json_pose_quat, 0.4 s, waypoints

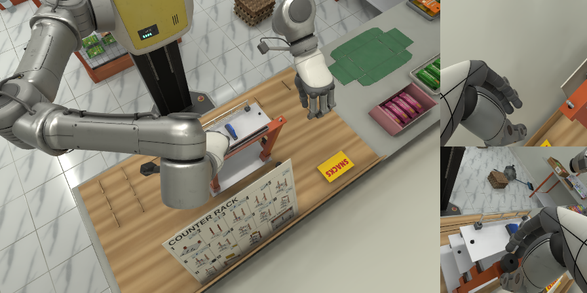R 646 -114 1135, 2 1 -100, -61 80 0, 32, tips 15 27 134, 26 75 135, 7 74 135, -11 44 71. L 674 182 1152, 30 9 -95, -94 23 -27, 24, tips 15 -30 134, 25 -70 135, 7 -70 136, -12 -71 132. Base. Camera 832 -191 1701, -33 19 -92, 54 84 -2
{"right": {"position": [0.646, -0.114, 1.135], "rotation": [0.010, -0.319, 0.948, 0.004], "gripper": 0.032, "thumb": [0.015, 0.027, 0.134], "index": [0.026, 0.075, 0.135], "middle": [0.007, 0.074, 0.135], "ring": [-0.011, 0.044, 0.071]}, "left": {"position": [0.674, 0.182, 1.152], "rotation": [0.144, -0.619, 0.770, -0.060], "gripper": 0.024, "thumb": [0.015, -0.030, 0.134], "index": [0.025, -0.070, 0.135], "middle": [0.007, -0.070, 0.136], "ring": [-0.012, -0.071, 0.132]}, "base": [0.000, 0.000, 0.000]}

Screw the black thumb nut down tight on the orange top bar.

{"right": {"position": [0.645, -0.113, 1.135], "rotation": [0.003, -0.604, 0.797, 0.000], "thumb": [0.015, 0.026, 0.134], "index": [0.026, 0.074, 0.135]}, "left": {"position": [0.673, 0.182, 1.152], "thumb": [0.016, -0.030, 0.134], "index": [0.025, -0.070, 0.136], "middle": [0.007, -0.071, 0.136]}}
